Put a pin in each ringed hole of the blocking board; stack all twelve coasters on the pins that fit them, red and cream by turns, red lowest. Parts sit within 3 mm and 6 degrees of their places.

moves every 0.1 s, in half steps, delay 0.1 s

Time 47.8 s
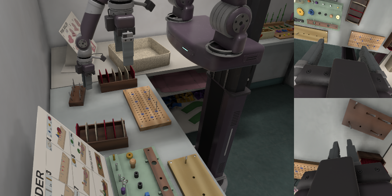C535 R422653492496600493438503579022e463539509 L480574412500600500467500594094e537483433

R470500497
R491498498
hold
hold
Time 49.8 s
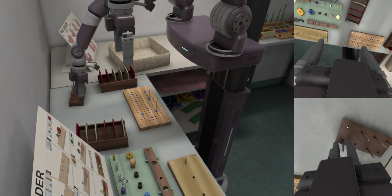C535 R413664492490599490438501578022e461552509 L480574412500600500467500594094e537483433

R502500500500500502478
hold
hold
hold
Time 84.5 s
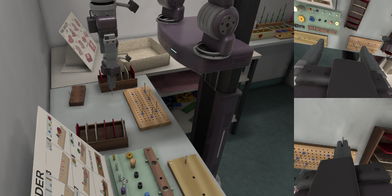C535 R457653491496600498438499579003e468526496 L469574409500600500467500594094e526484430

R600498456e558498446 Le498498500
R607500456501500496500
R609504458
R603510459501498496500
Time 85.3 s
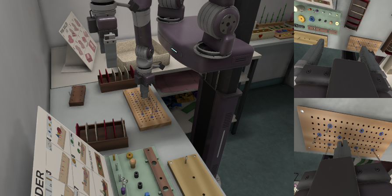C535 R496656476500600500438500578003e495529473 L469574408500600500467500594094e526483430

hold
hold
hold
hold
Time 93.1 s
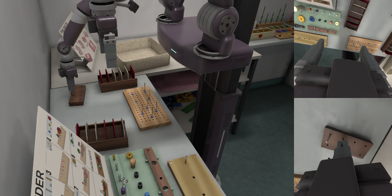C535 R402660500497600497438501579003e450552512 L469574409500600500467500594094e526484430

R518462499
R544480495
R574492489502500500500
R599500485
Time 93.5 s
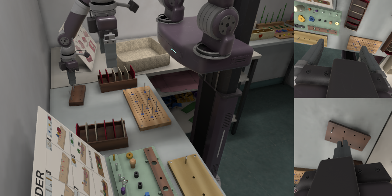C535 R406652500497600497438501579003e452542512 L469574409500600500467500594094e526484430

R611500484501500498500
R617500482
R619502482501500498500
R619502482503500497500
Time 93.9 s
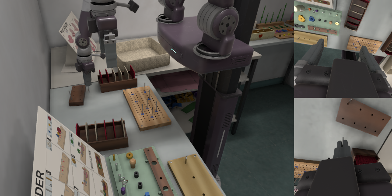C535 R427652497497600498438500579003e458532507 L469574408500600500467500594094e526484430

R619502482
R619502482501500498500
R619502482501500498500
R619502482e540492453 Le500500502
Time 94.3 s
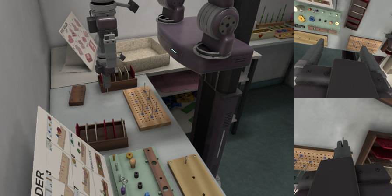C535 R451653493498600499438500578003e466527500 L469574409500600500467500594094e526484430

R617504481501500498500e545498449
R609512481501500498500e549512450
R595522484e541524450
R567524489
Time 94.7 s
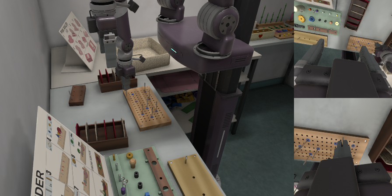C535 R475654490499600500438500578003e476527489 L469574408500600500467500594094e526484430

R538520494
R516512496500500498500
hold
hold
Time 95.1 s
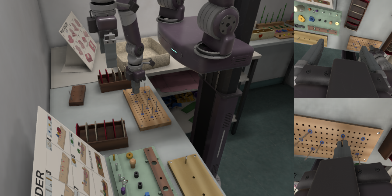C535 R484658488500600500438500578003e481531483 L469574409500600500467500594094e526484430

hold
R502502500
R502506500
R501506498
R501506498
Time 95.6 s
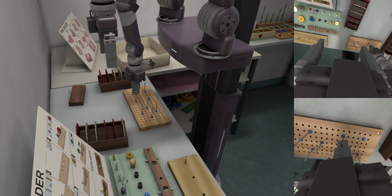C535 R484659488500600500438500578003e480532483 L469574409500600500467500594094e526484430

R502508500
R502514500
R502520500
R502524500
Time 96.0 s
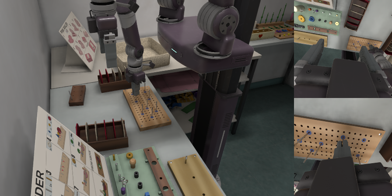C535 R484660488500600500438500578003e480534483 L469574409500600500467500594094e526484430

R502524500
R502520500
hold
R504510499
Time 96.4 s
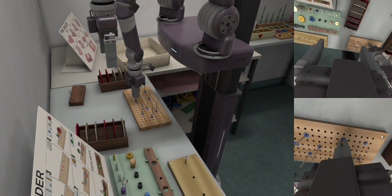C535 R484664488500600500438500578003e479538482 L469574409500600500467500594094e526484430

hold
hold
R502510500500500498519
hold
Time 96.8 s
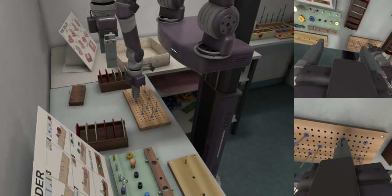C535 R484664488500600500438500578003e479538482 L469574409500600500467500594094e526484430

R501504498500500500500
hold
R504494499
R502488500
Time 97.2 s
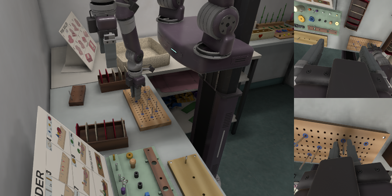C535 R484666488501600500438500578022e479539482 L469574409500600500467500594094e526484430

R502472500
R501452498
R500446498
R496456499
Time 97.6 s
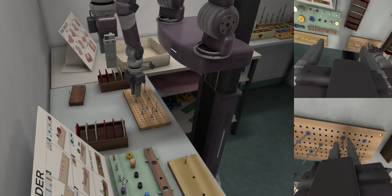C535 R484660488500600500438500578022e480533483 L469574409500600500467500594094e526484430

R477474500
R450488498
R420496496
R400500497502500500500
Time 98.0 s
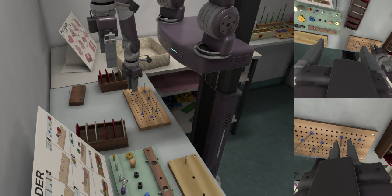C535 R479654488500600500438500578022e478527487 L469574409500600500467500594094e526484430

R390500497501500498500
R386498498
R386498498502500500500
R386500500504500501500
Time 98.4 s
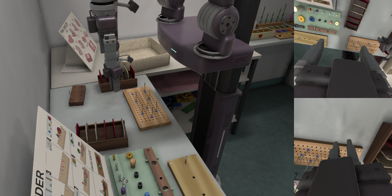C535 R459654488502600500438501578022e468528495 L469574409500600500467500594094e526484430

R382500499505500503500
R384498499505500503500
R384498497
R384498497502500501500
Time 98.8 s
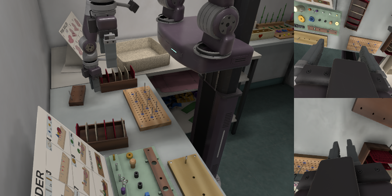C535 R432654489502600503438499578022e460534499 L469574409500600500467500594094e526484430

R390500497
R399500499502500501500
R423500497
R454498497
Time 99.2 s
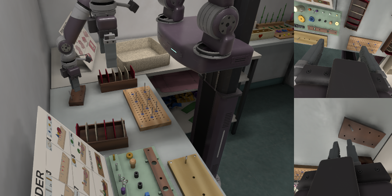C535 R409653489503600505438498578022e453546502 L469574409500600500467500594094e526484430

R479498497
hold
hold
hold
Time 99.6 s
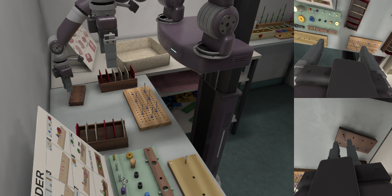C535 R402653489502600505438497579022e451552503 L469574409500600500467500594094e526484430

R500502500498500499500
R499504502495500497500
R498510507493500496500
R500518508490500494500
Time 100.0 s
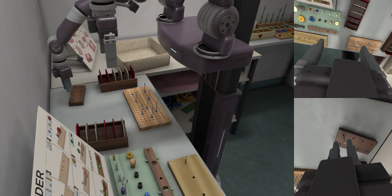C535 R401654489503600503438500579022e451552504 L469574409500600500467500594094e526484430

R501532506493500496500
R504542501
R504536499
R504524499
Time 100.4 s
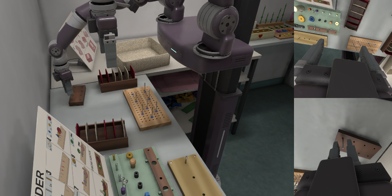C535 R401661490506600499438505578022e450560506 L469574409500600500467500594094e526484430

R504512499
hold
hold
R502498500500500500478
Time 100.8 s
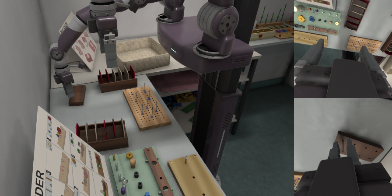C535 R401664490506600499438504578022e450563506 L469574409500600500467500594094e526484430

hold
hold
hold
hold
R501492498
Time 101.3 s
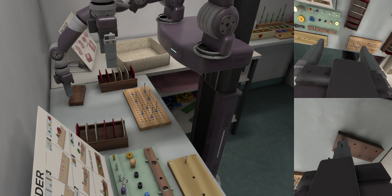C535 R401664490506600499438505578003e450563506 L469574409500600500467500594094e526484430

R501482498
R500464498
R500450500
R504450501
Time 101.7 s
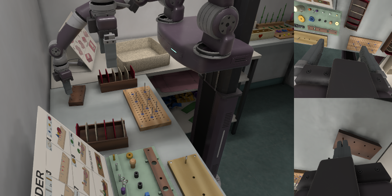C535 R401659490506600499438504578003e450560506 L469574409500600500467500594094e526484430

R513460503
R539478507
R567492512500500502500
R593498518501500504500
